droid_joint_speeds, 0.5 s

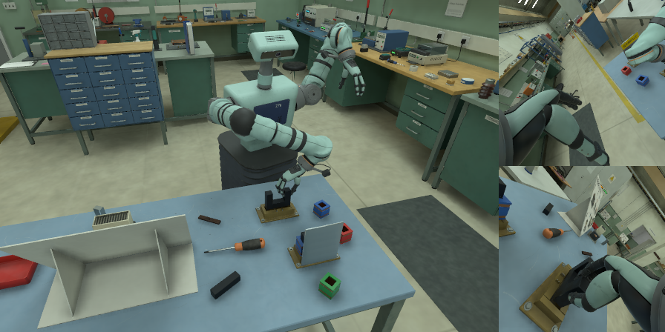R joints 111 37 -103 91 -128 139 -58, 465 -149 91, -5 -10 -99, -25 -96 11, 18, tips 14 25 104, 19 55 105, 4 56 105. L joints 30 144 22 121 153 -78 71, 348 210 381, 0 0 -100, -100 0 0, 81, tips 13 10 103, 18 -89 104, 3 -90 105. Torso joints 220. Base. Camera 1159 -682 778, -74 40 -55, 48 87 -1

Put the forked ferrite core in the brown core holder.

[-0.06, -0.02, 0.00, -0.02, -0.01, -0.04, 0.03, 0.96, 0.000, 0.000, 0.000, 0.000, 0.000, 0.000, 0.000, 0.000, 0.000, 0.00, 0.00, 0.00, 0.00, 0.00, 0.00, 0.00, 0.00, 0.000, 0.000, 0.000, 0.000, 0.000, 0.000, 0.000, 0.000, 0.000, 0.000, 0.000, 0.000, 0.000]
